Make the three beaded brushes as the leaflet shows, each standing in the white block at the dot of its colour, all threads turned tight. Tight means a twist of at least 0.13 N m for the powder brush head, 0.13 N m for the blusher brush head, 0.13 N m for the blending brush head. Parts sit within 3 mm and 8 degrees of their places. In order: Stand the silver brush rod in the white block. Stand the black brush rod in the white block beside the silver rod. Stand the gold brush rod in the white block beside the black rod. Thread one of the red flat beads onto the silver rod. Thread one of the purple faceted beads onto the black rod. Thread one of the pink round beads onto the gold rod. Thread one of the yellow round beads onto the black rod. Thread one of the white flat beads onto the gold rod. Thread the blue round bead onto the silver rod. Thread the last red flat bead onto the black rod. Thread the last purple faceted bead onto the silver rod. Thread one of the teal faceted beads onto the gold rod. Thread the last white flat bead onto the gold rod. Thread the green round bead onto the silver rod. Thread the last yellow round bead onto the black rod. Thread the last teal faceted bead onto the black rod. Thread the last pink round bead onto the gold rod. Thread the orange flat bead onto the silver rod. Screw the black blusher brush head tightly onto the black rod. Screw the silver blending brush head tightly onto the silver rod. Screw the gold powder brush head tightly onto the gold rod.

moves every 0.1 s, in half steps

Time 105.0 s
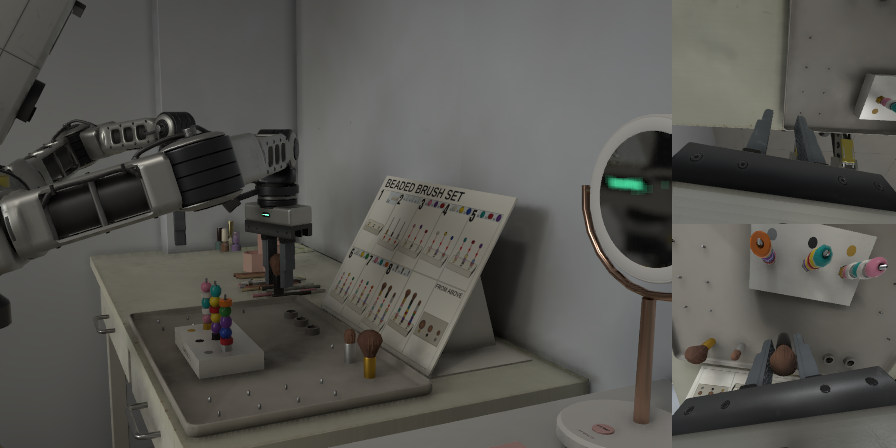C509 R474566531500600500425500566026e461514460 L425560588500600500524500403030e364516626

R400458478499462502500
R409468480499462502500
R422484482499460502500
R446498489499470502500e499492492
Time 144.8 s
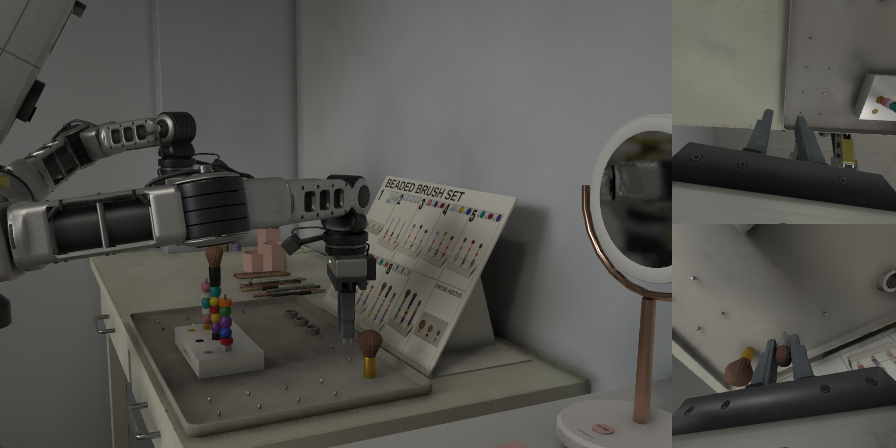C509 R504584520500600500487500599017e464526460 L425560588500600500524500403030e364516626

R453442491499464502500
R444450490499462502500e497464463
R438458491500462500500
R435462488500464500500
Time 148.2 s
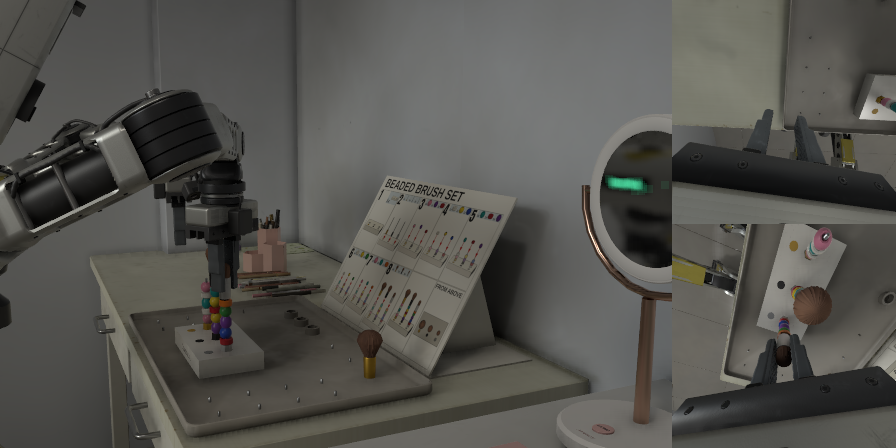C509 R458564513500600500562500578017e457504441 L425560588500600500524500403030e364516626

R500502500500604500500e488476504
R500502500500604500500
R500502500500606500500
R500502500500606500500
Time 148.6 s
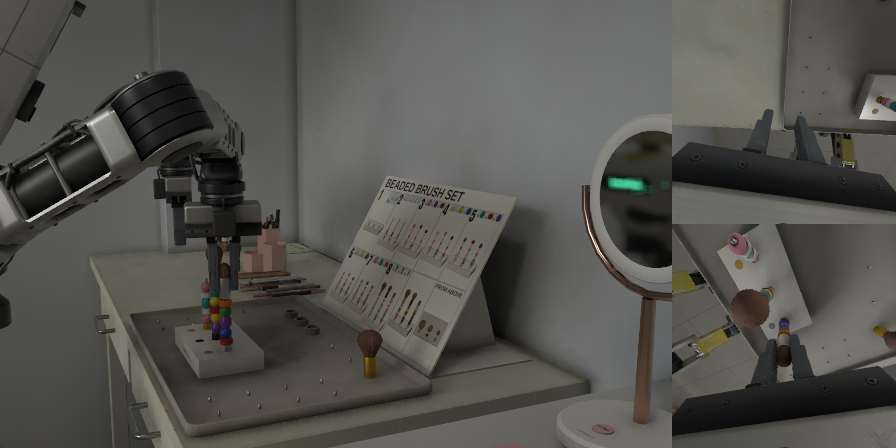C509 R458564513500600500599500511017e455499441 L425560588500600500524500403030e364516626

R500502500500604500500e484472506
R500502500500604500500
R500502500500606500500
R500502500500606500500
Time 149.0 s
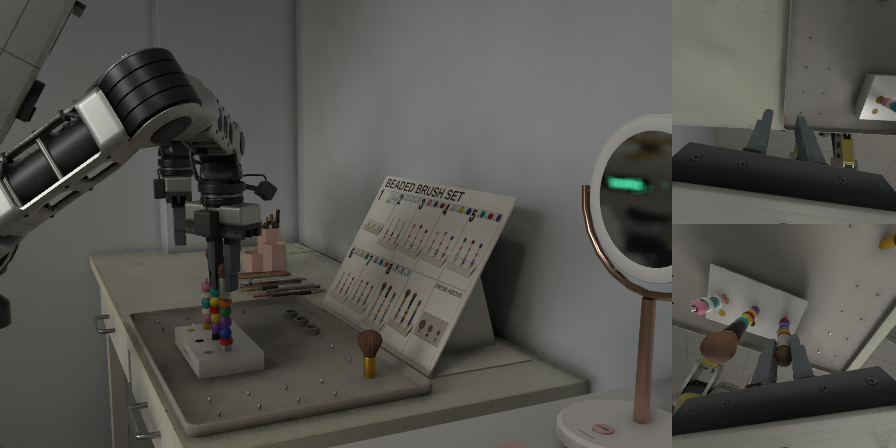C509 R458564513500600500578500438017e451493442 L425560588500600500524500403030e364516626

R500502500500606500500e479470512
R500502500499604502500
R500502500499604502500
R500502500500606500500
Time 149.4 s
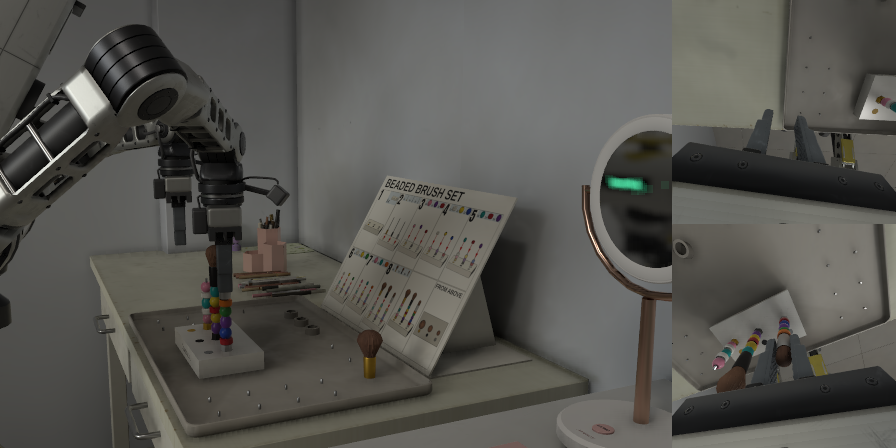C509 R458564513500600500511500401017e447487445 L425560588500600500524500403030e364516626

R500502500500606500500e471468516
R500502500500604500500
R500502500500604500500e481482513
R500502500500604500500
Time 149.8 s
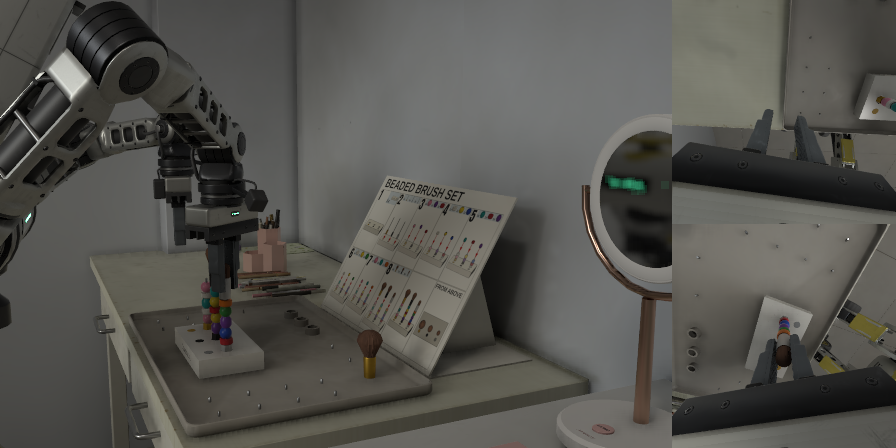C509 R458564513500600500438500422017e442482448 L425560588500600500524500403030e364516626

R500502500500604500500
R500502500500582500500
R500502500500540500500
hold
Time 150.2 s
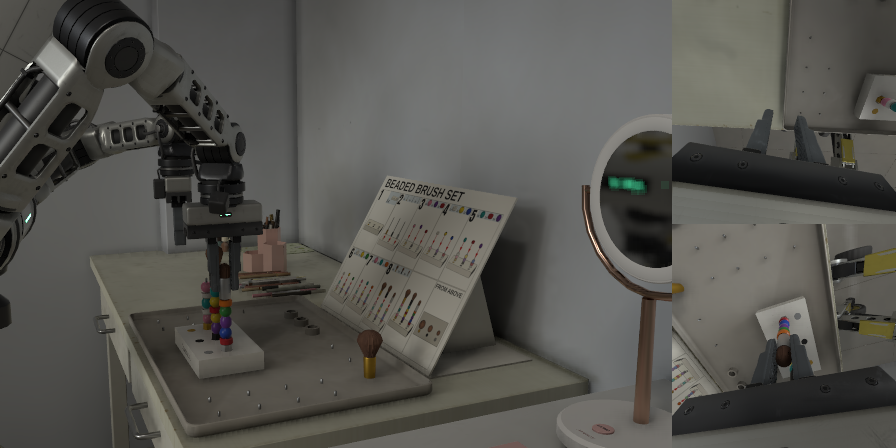C509 R458564512500600500406500466017e437478451 L425560588500600500524500403030e364516626

hold
R500502500500454500510
R500502500500408500506
R500502500500388500500
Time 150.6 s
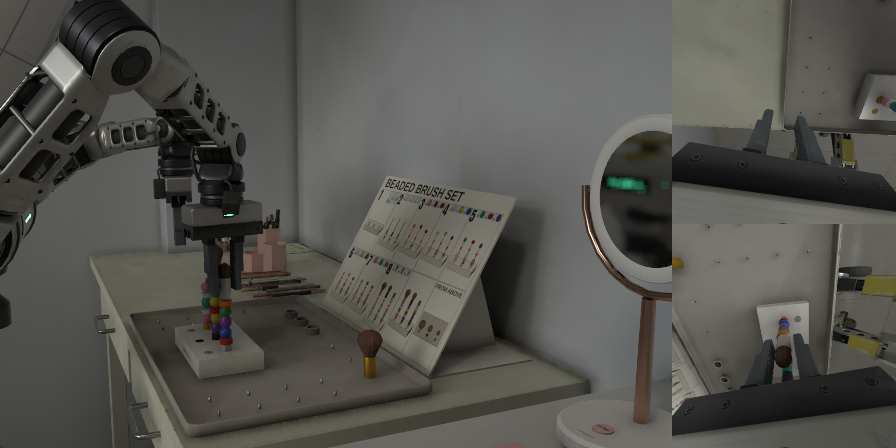C509 R458565512500600500421500439023e440480449 L425560588500600500524500403030e364516626

R500500500500386500500
R500500500498388499500
R500500500500390500500
R500500500500390500500
